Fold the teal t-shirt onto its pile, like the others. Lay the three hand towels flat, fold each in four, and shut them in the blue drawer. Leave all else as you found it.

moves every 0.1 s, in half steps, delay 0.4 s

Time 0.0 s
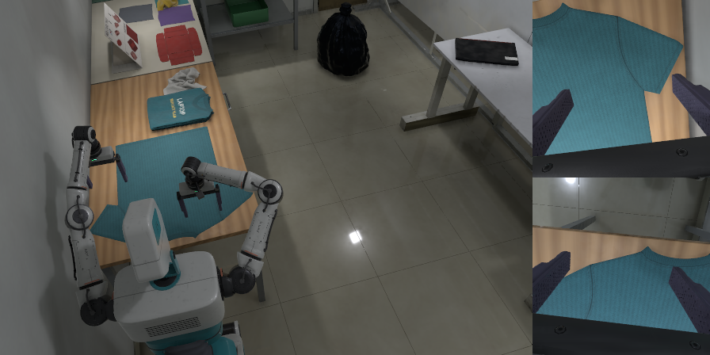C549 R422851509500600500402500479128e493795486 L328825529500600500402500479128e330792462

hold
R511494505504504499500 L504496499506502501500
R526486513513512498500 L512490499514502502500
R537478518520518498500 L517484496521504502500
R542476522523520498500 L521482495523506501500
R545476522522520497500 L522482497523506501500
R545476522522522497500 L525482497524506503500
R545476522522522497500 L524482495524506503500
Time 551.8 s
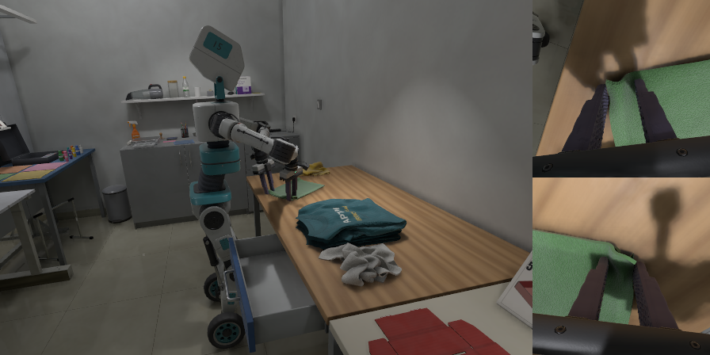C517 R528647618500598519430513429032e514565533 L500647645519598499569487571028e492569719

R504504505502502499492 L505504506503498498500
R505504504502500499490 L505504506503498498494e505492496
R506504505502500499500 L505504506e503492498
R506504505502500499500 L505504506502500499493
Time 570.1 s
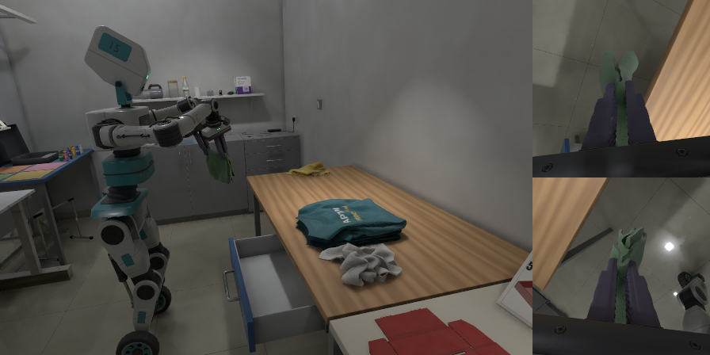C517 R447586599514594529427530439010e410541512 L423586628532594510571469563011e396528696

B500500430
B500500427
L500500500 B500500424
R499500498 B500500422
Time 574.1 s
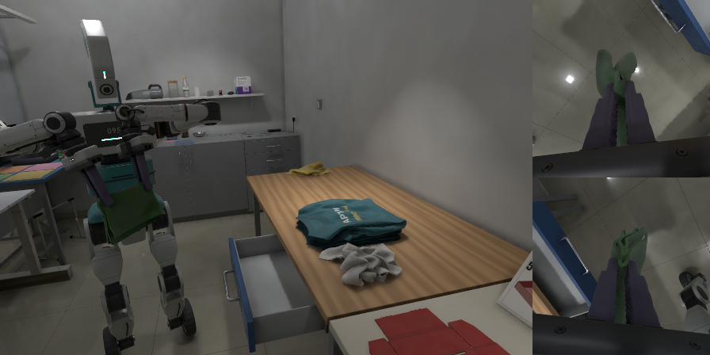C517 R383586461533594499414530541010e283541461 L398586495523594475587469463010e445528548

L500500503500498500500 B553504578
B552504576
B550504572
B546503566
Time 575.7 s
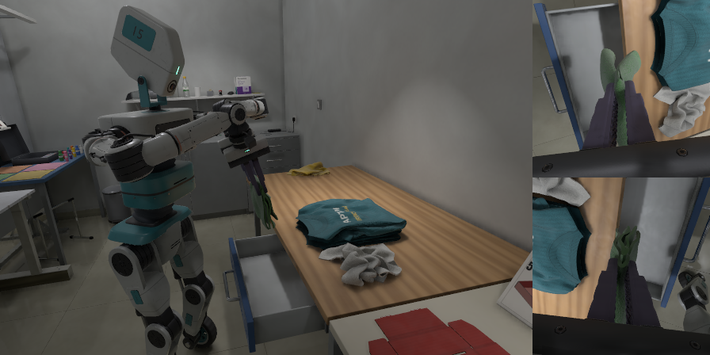C517 R495586477526595520407530479010e423541415 L486586513533594495592469526010e491528586

hold
hold
hold
hold
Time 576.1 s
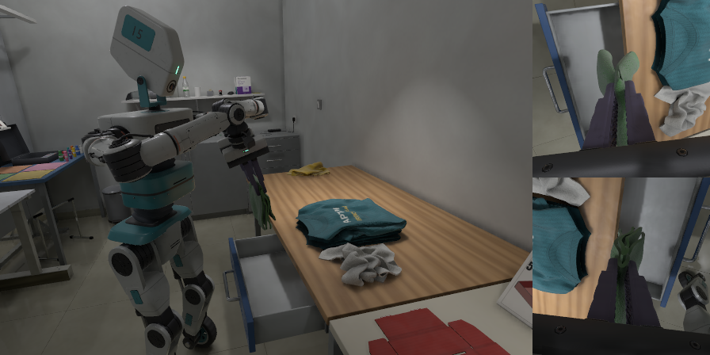C517 R494586477526594520407530479010e422541415 L485586513533594495592469525010e491528586

hold
hold
hold
hold
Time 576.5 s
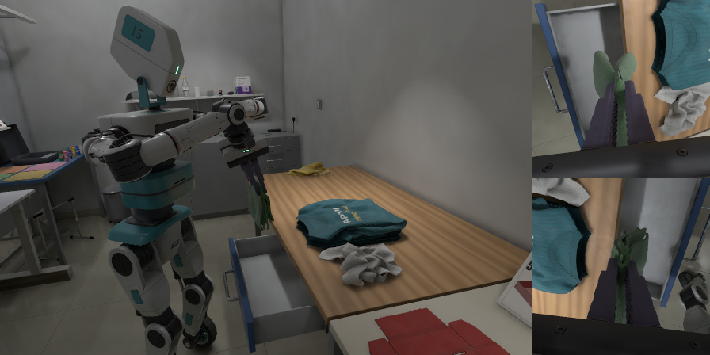C517 R495586477526594520407530479010e422541415 L486586513533594495592469525010e491528586

hold
hold
hold
hold
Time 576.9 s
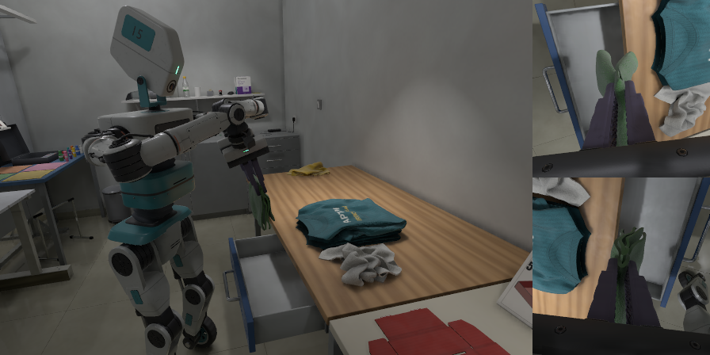C517 R495586477526594520407530479010e422541415 L486586513533594495592469525010e491528586

hold
hold
hold
R507506472 L507506472
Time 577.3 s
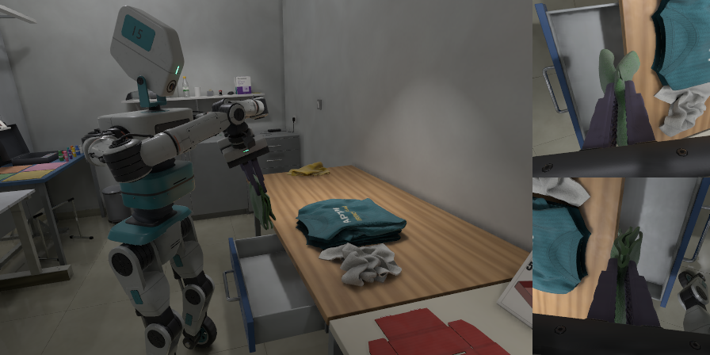C517 R495586477526594520407530479010e422541415 L486586513533594495592469525010e491528586

R512512446 L515512446
R514518436 L516518435
R515522441 L517522440499502498500
R515524444499502498500 L516526445
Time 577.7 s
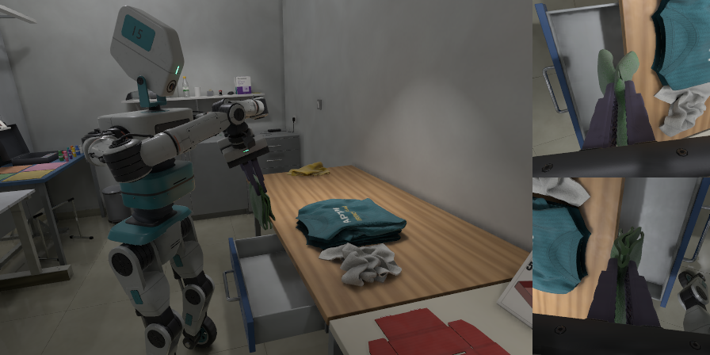C517 R495586476526594520407530478010e422541415 L486586512533594495592469525010e491528586

R513526445 L516528445
R513530448 L515530446
R514532449 L514532449
R514536449 L514534449
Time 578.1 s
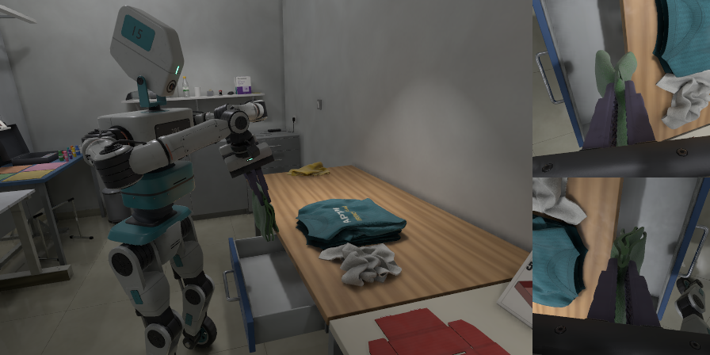C517 R498590463526594520407530479010e418544412 L489590499533594495592469524010e490530575

R514540449 L514540449
R515544451 L514546449
R515550454 L514550452
R512552463 L512552463e488522474
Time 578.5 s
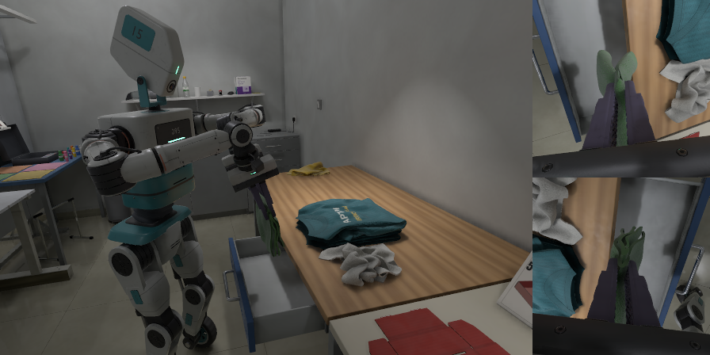C517 R501597451526594520407530480010e415547410 L493597487533594495592469524010e488534565

R509554476 L509552476
R506552488499500496500 L507552490498500497500
R506554498501500494500 L506552498499500496500
R508554501501500494500 L507552502501500494500
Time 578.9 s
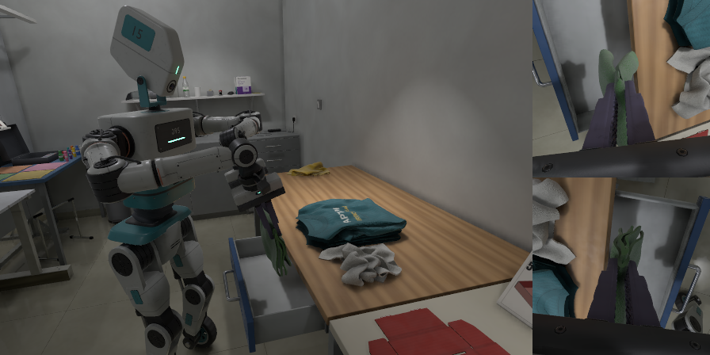C517 R504608441526594520407530480010e414551409 L496608477533594495592469524010e485540555

R510554503501500494500 L510554503502498493500
R512552503501500492500 L512554503501498494500
R512548503501500492500 L512550503501500492500
R518546504502500489500 L516544505502500489500
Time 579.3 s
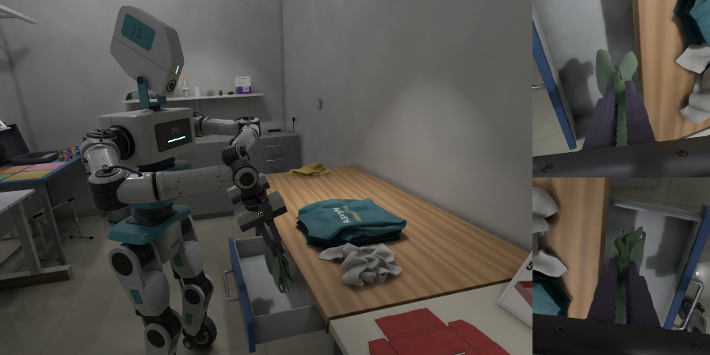C517 R506621439529593520408533480010e413557410 L498621475536593495591467524010e483547552

R523542507502502483500 L522542506504498485500e490514487
R528540507503502480500 L528540507504498482500
R529538505506502481500 L529538505506498481500
R530534507506500481500 L530534507506498481500
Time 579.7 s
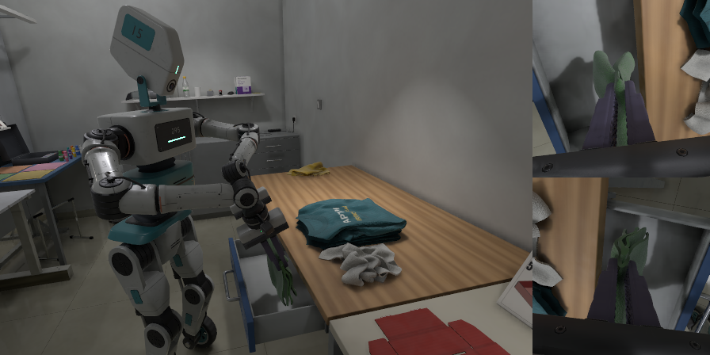C517 R509631439534592521409538481010e412561411 L500631475540592496589462524010e482552551

R528532507503500480500 L526530505504498482500
R520528503502502486500 L519528506503500488500
R515524504503502490500 L515526504503500490500
R512520503501500492500 L512522503501498492500
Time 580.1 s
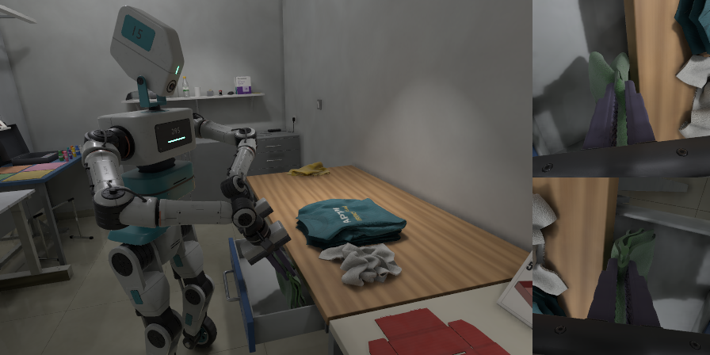C517 R515640441545586524415550483010e411568412 L506640477552586500583450523010e479556547

R508518504501500492500 L508516501502500493500
L504508502
R502502499 L500502500500500497500
hold
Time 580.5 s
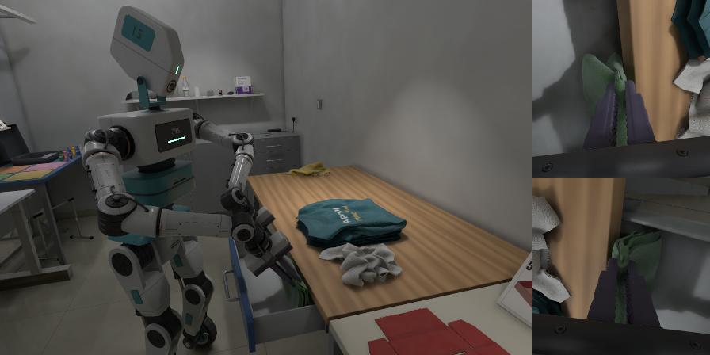C517 R519646442553581525420558485010e411573414 L510646478559581502578442523010e477560545

L500500500
hold
hold
hold
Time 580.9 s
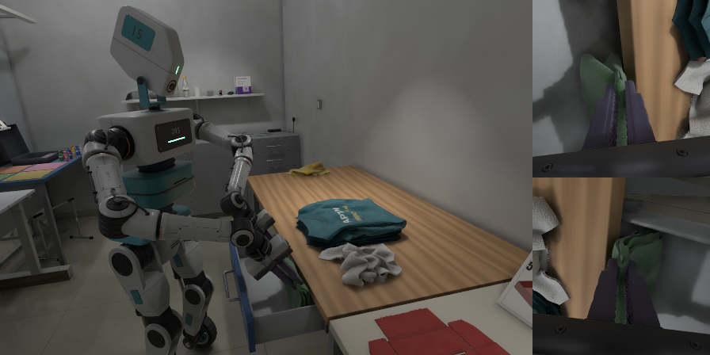C517 R520648442555579525421560485010e410575414 L511648478561579503577440522010e475562544

hold
hold
hold
hold
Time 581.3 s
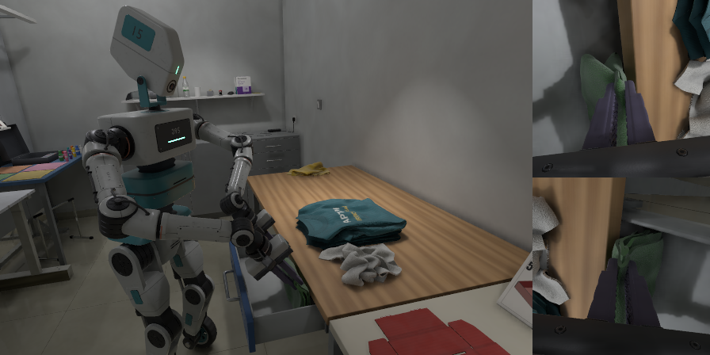C517 R520648442555579525421560485010e410575414 L511648478561579503577440522010e475562544

hold
hold
hold
hold
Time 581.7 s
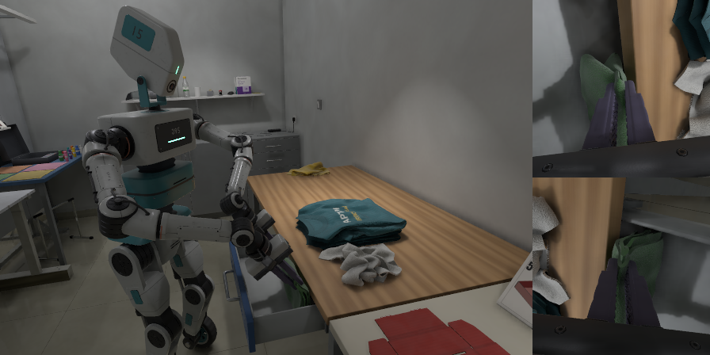C517 R520648442555579525421560485010e410575414 L511648478561579503577440522010e475562544

hold
hold
hold
R507498502500502497500 L508498504
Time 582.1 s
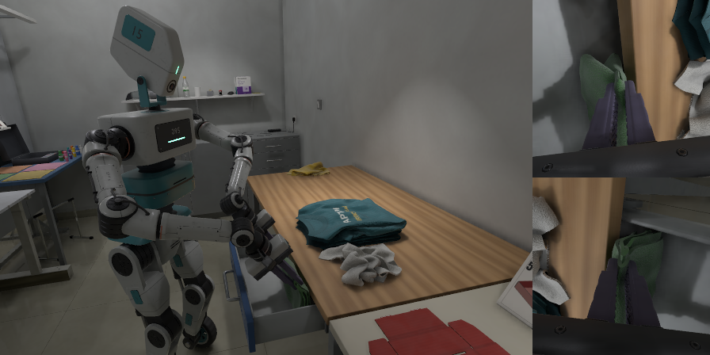C517 R520648442555579525421560485010e410575414 L511648478561579503577440522010e475562544

R514494505 L514496505500500497500
R515496504500500497500 L514496505
R511498502500500497500 L510500503
R503504500 L504506502
R499512498500502497500 L500512500502500499500
R496520498 L496518498
R492524499 L490522497
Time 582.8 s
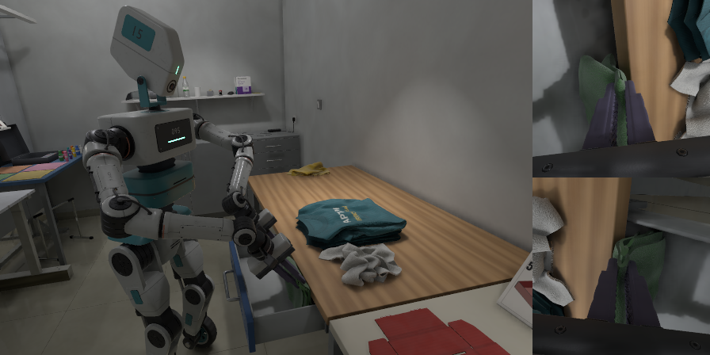C517 R522647442556579525422560485010e412575415 L513647479562579503576439522010e476562544

R483522498500500500500 L482524496
R472522493500500503500 L472522493498500501500
R466522491499498506500 L466522491498500504500e489504488
R463522491499498506500 L460522490499500506500e487506490
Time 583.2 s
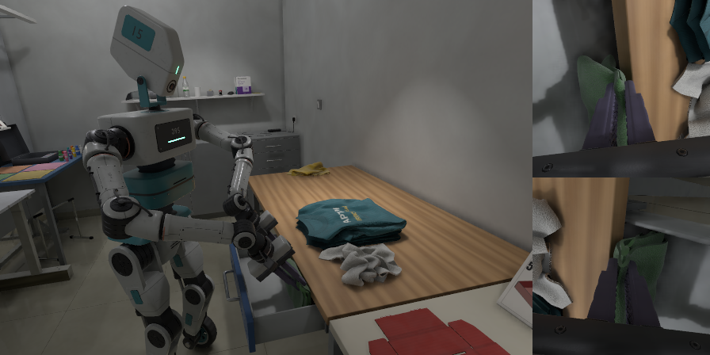C517 R522650442557578524422561486010e411576416 L514649479562579503576439521010e475564544

R464522492499500508500 L464522492499500508500
R467522493498500511500 L468522494497500512500
R471522495498498514500 L472520493495502514500
R474522495498498514500 L474522495495502514500
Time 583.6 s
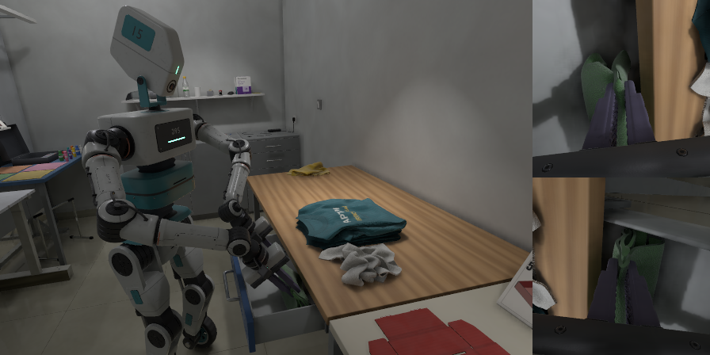C517 R517654441556580524421560486010e408578415 L508655477560580503577441522010e472566542

R475520494496500515500e510492500 L475522494495500514500
R478520494496500515500e511492502 L478520494495500514500
R481520494496498515500e515496506 L479520496496502515500
R479522496496498518500 L479522496496502515500
